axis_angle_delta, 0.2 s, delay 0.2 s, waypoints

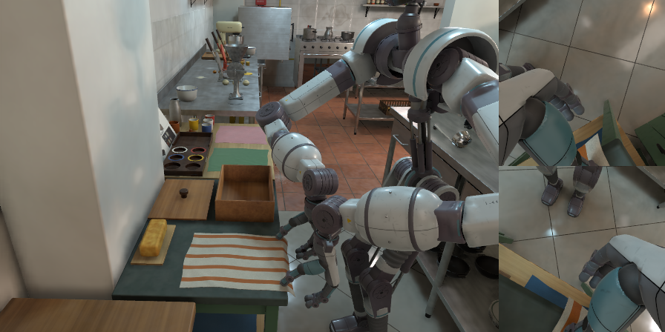R 452 180 -10, 68 -12 -73, -72 13 -69, 71, tips 22 14 153, 30 105 154, 6 106 154. L 484 385 -15, 68 -12 -72, 71 -12 69, 80, tips 21 -8 154, 30 -108 154, 6 -109 154. Camera 755 1120 727, -15 -89 -43, -99 16 2

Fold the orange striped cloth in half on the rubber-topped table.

right position: 1.7 -0.3 0.4; rotation: 0.40 -0.85 -0.35 0.6; gripper: 6.8; thumb: 0.0 -0.4 0.0; index: 0.0 -0.8 0.0; middle: 0.0 -0.8 0.0
left position: 1.5 -0.3 0.4; rotation: -0.64 -0.54 0.55 0.5; gripper: 7.7; thumb: 0.0 0.4 -0.1; index: 0.0 0.8 0.0; middle: 0.0 0.8 0.0
